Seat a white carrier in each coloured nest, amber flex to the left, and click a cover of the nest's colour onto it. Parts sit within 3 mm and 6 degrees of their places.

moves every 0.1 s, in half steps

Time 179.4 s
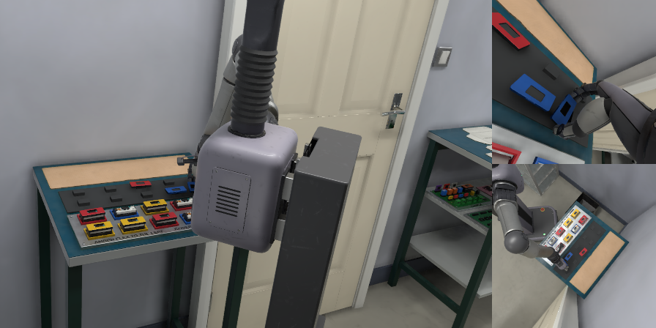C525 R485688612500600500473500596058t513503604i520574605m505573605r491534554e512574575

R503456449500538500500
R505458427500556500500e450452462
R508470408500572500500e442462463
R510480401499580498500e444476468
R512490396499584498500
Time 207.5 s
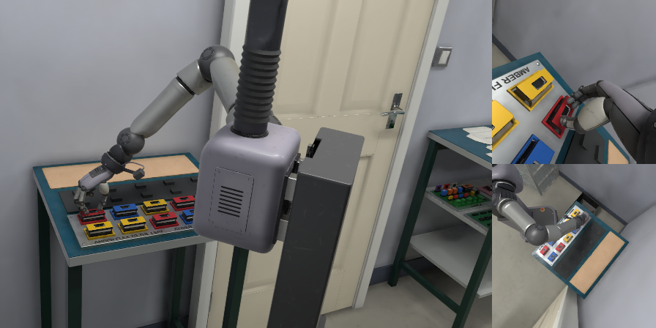C525 R424683551500600501412500452023t512520604i520556605m505556605r491534555e491585575

R502516499
R503506501
R503504501
R502504499
hold
Ri500501500
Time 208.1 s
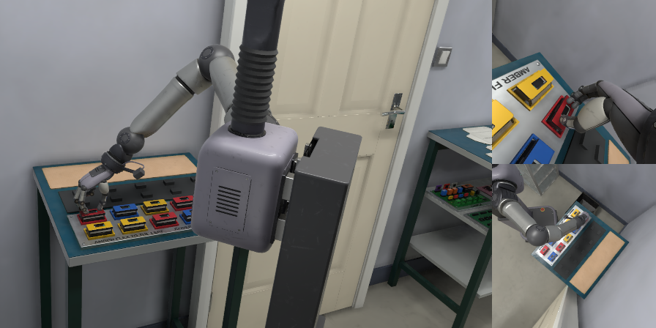C525 R424683551500600500412500452023t512521604i520557605m505556605r491534554e492585575

hold
R502502499
R501498497
R504492494
R511484478
R522480457
R535484432i500499500r500500501
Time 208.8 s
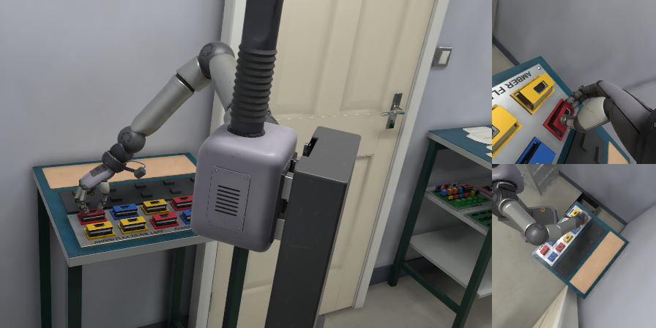C525 R426681548500600500412500452022t512522604i520557605m505556605r491534554e492582574

R543492420
R539498431
R527502450
R514510475
R506518489
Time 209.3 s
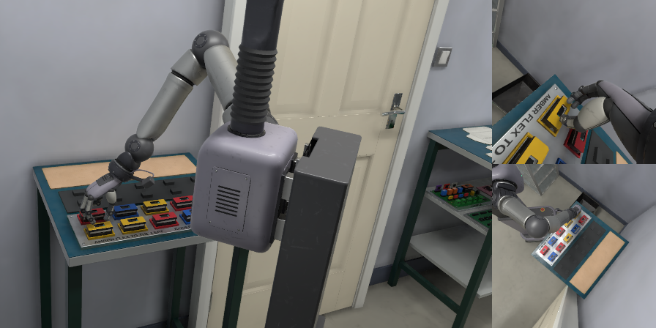C525 R432681536500600500412500452022t512522604i520556605m505556605r491534555e488575569

R502526495
R501528497
R501528497
R502532499i500501501m500501501
hold
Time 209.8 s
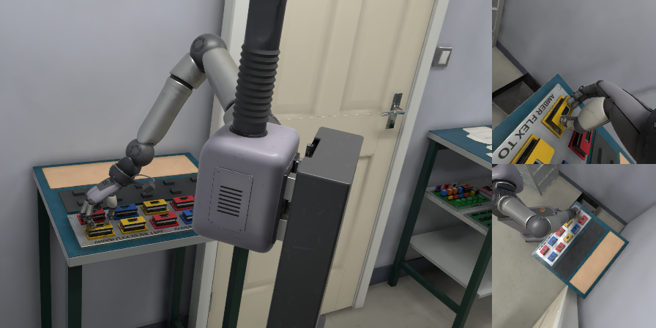C525 R433683535499600501412500452022t512521604i520556605m505556605r491534555e486578569

R500528500r500500499
R500516500m500501500
R501506502
R501504502
hold
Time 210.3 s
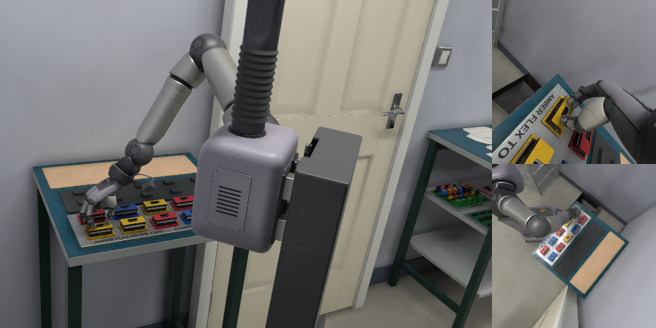C525 R432683535500600500412500452022t512521604i520555605m505557605r491534554e487577569

R500504500i500501500
Rt501501500m500499500
hold
R499502498
R499496498500502500500
R502488499500506500500
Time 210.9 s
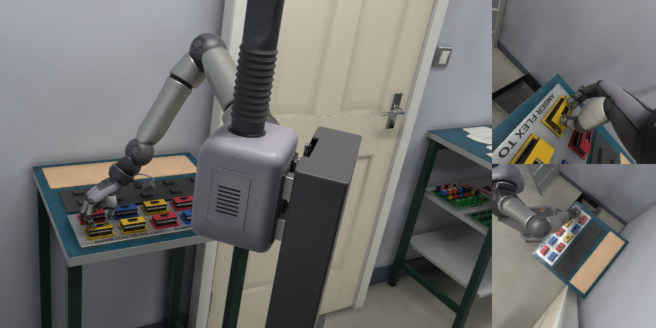C525 R433683535500600500412500452021t512522604i520556605m505556605r491534554e487577569

R504484500500522500500e502478488
R510482503500540500500m500501500r500500501
R515488505500564500500
R518494508500580500500
R519498510502592499500
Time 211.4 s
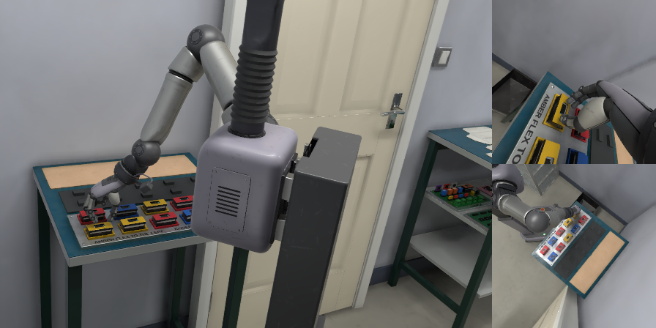C525 R434680536500600499401500483022t513522604i520556605m505557605r491534555e484571564

R520500511502596499500
R522500511502598499500
R522500511502598499500
R521498509502598499500e460504464
R521498509502598499500
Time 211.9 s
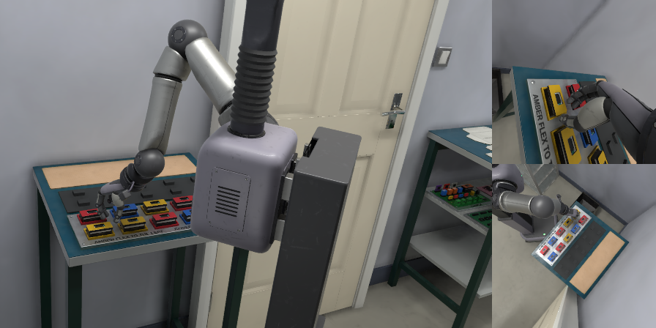C525 R439680539500600500415500552022t513522604i520556605m505557605r491534555e474569554

R521500509500598500500
R522500511500596500500
R521500509499596498500
R523500508499596498500
R521500509499598498500
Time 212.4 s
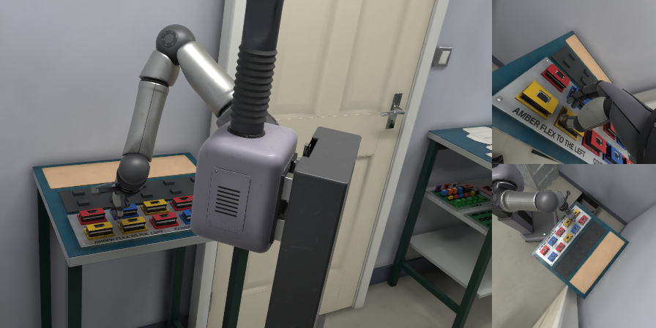C525 R443680541500600500470500595022t513522604i520556605m505557605r491534555e469572550

R521500509502598499500
R521498509502598499500
R523498508500598500500
R523498508500598500500
R521500509499596498500
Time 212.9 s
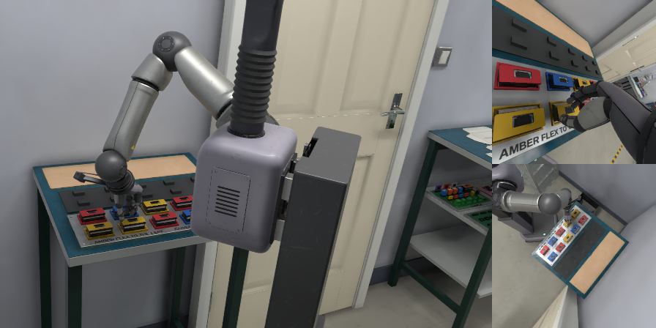C525 R447680544499600500541500591022t513522604i520556605m505557605r491534555e468576552

R521500509499594498500
R518500508499588498500
R515500505500572500500
R510500504500550500500
R507508501500528500500
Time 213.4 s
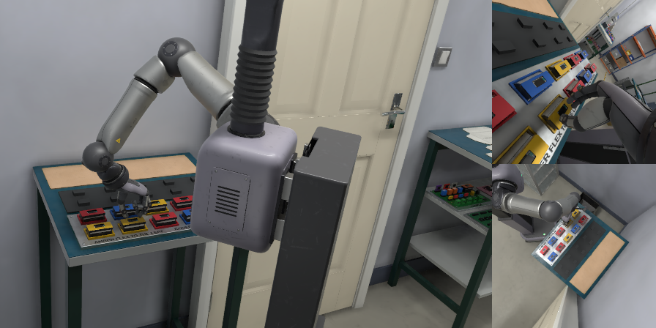C525 R451680545500600500585500552022t513522604i520556605m505557605r491534555e470580558

R504516499
R501526497
R501530497
R501528497
R502532499t500499501
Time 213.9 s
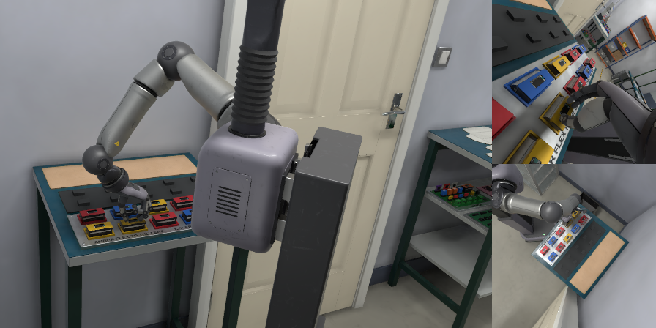C525 R451683545500600500588500548022t513522604i520556605m505557605r491534555e469582558

R500530500t500500501
R500528500r500500499
R500516500
R500506500
R500504500
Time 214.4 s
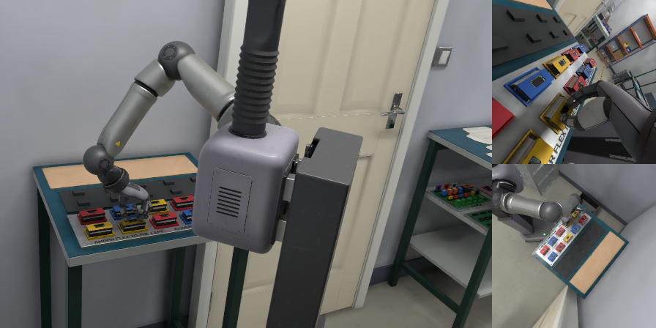C525 R451683545499600500588501548021t513523604i520556605m505557605r491534554e469582558

R500504500
Rt500501500
Rm500499500
hold
R502502499t500500499
R502498499
R508490503
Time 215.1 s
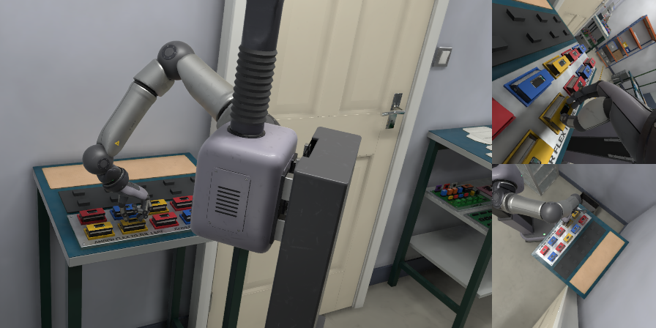C525 R451683546500600500588500548020t513523604i520556605m505556605r491534554e469582558

R527484513
R549480526t500499501r500500501
R576486539
R592492547
R583498540
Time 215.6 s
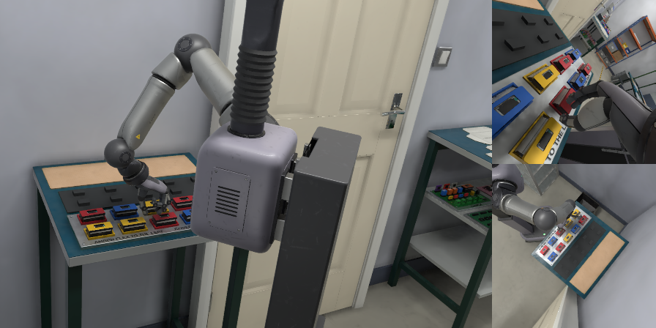C525 R464680553500600499588501548021t513522605i520556605m505556605r491534555e478578564

R561502527
R533510513
R513518506
R504524500
R500528500
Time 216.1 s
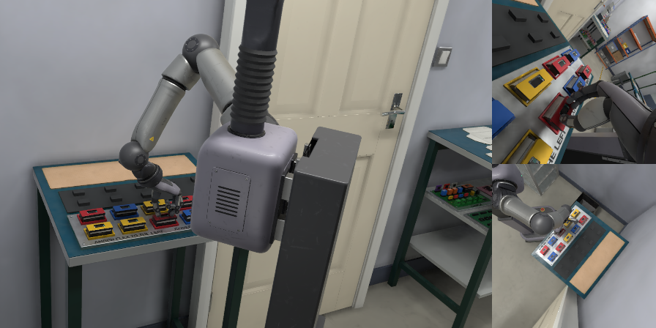C525 R470683556500600500588500548021t513522605i520556605m505556605r491534555e483578567

R499528498
R499532498
Rt499499500
R500528500m500501501
R500516500
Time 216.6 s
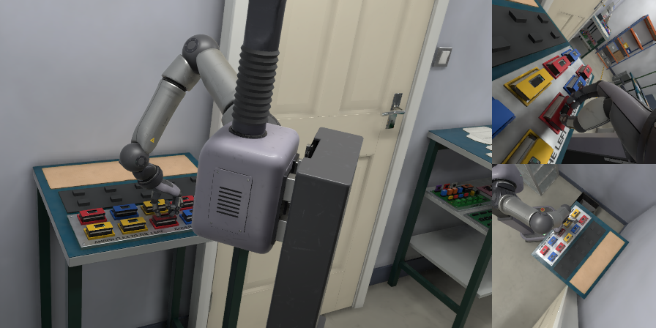C525 R470683556499600501588500548021t513522604i520556605m505556604r491534555e482578567

R500506500i500501501
R499502498r500500499
Rt500501500m500501500
R499504498i500501500
hold
hold
